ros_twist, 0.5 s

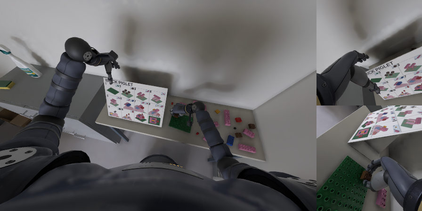R 484 -98 792, 15 -4 -99, 28 96 0, 26, tips 15 25 124, 24 67 125, 6 67 125, -10 43 56, -22 42 51. L 535 282 1110, 0 0 -100, -100 0 0, 96, tips 15 12 123, 21 -106 124, 4 -106 125, -13 -107 122, -28 -104 102. Base. Camera 118 6 1508, 52 5 -85, 9 -100 0

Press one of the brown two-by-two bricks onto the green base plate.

right_twist: {linear: {x: -0.002, y: 0.000, z: -0.018}, angular: {x: 0.00, y: 0.00, z: 0.00}}
right_gripper: {position: 0.010}
right_thumb: {thumb_x: 0.007, thumb_y: 0.050, thumb_z: -0.031}
right_index: {index_x: -0.003, index_y: -0.026, index_z: -0.013}
right_middle: {middle_x: -0.002, middle_y: -0.026, middle_z: -0.012}
right_ring: {ring_x: 0.000, ring_y: 0.000, ring_z: 0.000}
right_little: {little_x: 0.000, little_y: 0.000, little_z: 0.000}
left_twist: {linear: {x: 0.000, y: 0.000, z: 0.000}, angular: {x: 0.00, y: 0.00, z: 0.00}}
left_gripper: {position: 0.096}
left_thumb: {thumb_x: 0.000, thumb_y: 0.000, thumb_z: 0.000}
left_index: {index_x: 0.000, index_y: 0.000, index_z: 0.000}
left_middle: {middle_x: 0.000, middle_y: 0.000, middle_z: 0.000}
left_ring: {ring_x: 0.000, ring_y: 0.000, ring_z: 0.000}
left_little: {little_x: 0.000, little_y: 0.000, little_z: 0.000}
cmd_vel: {linear: {x: 0.000, y: 0.000}, angular: {z: 0.000}}
